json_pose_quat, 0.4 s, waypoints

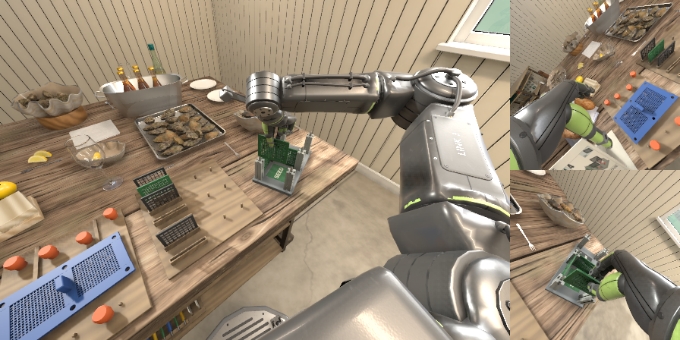R 485 -275 212, 3 -5 -100, 62 -79 6, 0, tips 15 38 124, 24 51 125, 5 52 124, -10 42 56, -22 42 51. L 353 413 324, 1 -1 -100, -100 0 -1, 96, tips 15 12 123, 21 -106 124, 4 -106 125, -13 -107 122, -28 -104 102. Base. Camera 94 -33 546, 64 -30 -71, -42 -91 0
{"right": {"position": [0.485, -0.275, 0.212], "rotation": [0.027, 0.945, 0.326, 0.009], "gripper": 0.000, "thumb": [0.015, 0.038, 0.124], "index": [0.024, 0.051, 0.125], "middle": [0.005, 0.052, 0.124], "ring": [-0.010, 0.042, 0.056], "little": [-0.022, 0.042, 0.051]}, "left": {"position": [0.353, 0.413, 0.324], "rotation": [0.000, 0.706, -0.708, 0.005], "gripper": 0.096, "thumb": [0.015, 0.012, 0.123], "index": [0.021, -0.106, 0.124], "middle": [0.004, -0.106, 0.125], "ring": [-0.013, -0.107, 0.122], "little": [-0.028, -0.104, 0.102]}, "base": [0.000, 0.000, 0.000]}

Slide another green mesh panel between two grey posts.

{"right": {"position": [0.485, -0.288, 0.196], "rotation": [0.027, 0.950, 0.310, 0.008], "thumb": [0.017, 0.056, 0.117], "index": [0.022, 0.042, 0.121], "middle": [0.005, 0.044, 0.120], "ring": [-0.011, 0.042, 0.056], "little": [-0.021, 0.042, 0.051]}, "left": {"position": [0.354, 0.413, 0.324], "rotation": [0.000, 0.706, -0.708, 0.004]}}
